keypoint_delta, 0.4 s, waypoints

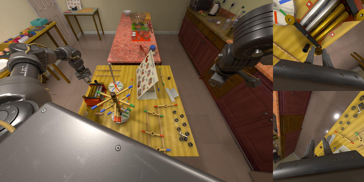R 392 337 304, 42 86 28, -60 49 -63, 26. L -440 624 562, 0 100 1, -82 1 -57, 24. Base. Head 22 54. Camera 758, 0 81 59, 100 0 0

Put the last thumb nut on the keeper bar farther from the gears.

R501500499499500502498500502 L500506498518499514479500487 B500500501 E500500
